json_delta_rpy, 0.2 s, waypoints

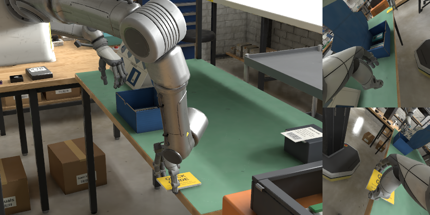R 367 -351 792, 0 0 -100, -1 100 0, 69, tips 11 7 134, 26 92 136, 7 92 135, -11 44 64. L 426 373 864, 0 0 -100, -49 87 0, 49, tips 13 -18 134, 25 -83 135, 7 -83 135, -11 -84 131. Base. Camera -109 -1514 1477, 35 87 -35, 93 -37 -2

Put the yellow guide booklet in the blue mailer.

{"right": {"position": {"x": 0.8, "y": 1.4, "z": 14.3}, "grip": 0.52, "thumb": {"thumb_x": 1.0, "thumb_y": 16.0, "thumb_z": -1.0}, "index": {"index_x": -1.0, "index_y": -7.0, "index_z": 0.0}, "middle": {"middle_x": -1.0, "middle_y": -7.0, "middle_z": -1.0}, "ring": {"ring_x": 0.0, "ring_y": 1.0, "ring_z": -3.0}}, "left": {"thumb": {"thumb_x": 0.4, "thumb_y": 0.3, "thumb_z": 0.0}, "index": {"index_x": 0.0, "index_y": -0.1, "index_z": 0.0}, "middle": {"middle_x": 0.0, "middle_y": -0.1, "middle_z": 0.0}}, "base": {"forward": 0.0, "left": 0.1, "turn_left": 0.0}}
